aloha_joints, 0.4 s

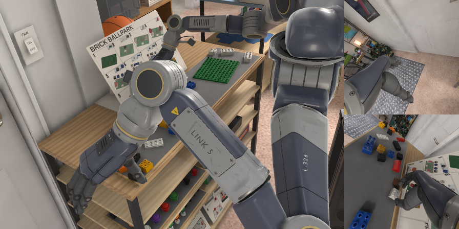R joints 56 57 -70 56 87 -72 -71, 548 -324 59, -1 0 -100, 49 87 -1, 39, tips 14 20 124, 23 74 126, 7 74 125, -10 40 66, -21 39 60. L joints 85 71 -61 119 53 -102 49, 401 410 296, 0 0 -100, -82 -57 0, 96, tips 15 12 123, 21 -106 124, 4 -106 125, -13 -107 122, -28 -104 102. Torso joints 687. Base. Camera 144 747 755, 27 -75 -60, -96 -28 -9
[1.491, 1.237, -1.068, 2.082, 0.919, -1.778, 0.848, 1.00, 0.015, 0.012, 0.123, 0.021, -0.106, 0.124, 0.004, -0.106, 0.125, -0.013, -0.107, 0.122, -0.028, -0.104, 0.102, 0.972, 1.000, -1.230, 0.983, 1.524, -1.265, -1.244, 0.40, 0.014, 0.020, 0.124, 0.023, 0.074, 0.126, 0.007, 0.074, 0.125, -0.010, 0.040, 0.066, -0.021, 0.039, 0.060, 0.687, 0.000, 0.000, 0.000]

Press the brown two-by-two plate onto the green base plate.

[1.490, 1.237, -1.068, 2.081, 0.919, -1.778, 0.849, 1.00, 0.015, 0.012, 0.123, 0.021, -0.106, 0.124, 0.004, -0.106, 0.125, -0.013, -0.107, 0.122, -0.028, -0.104, 0.102, 0.972, 0.984, -1.229, 0.975, 1.516, -1.248, -1.261, 0.41, 0.015, 0.019, 0.124, 0.024, 0.074, 0.126, 0.007, 0.074, 0.125, -0.010, 0.040, 0.066, -0.021, 0.039, 0.059, 0.687, 0.000, 0.000, 0.000]
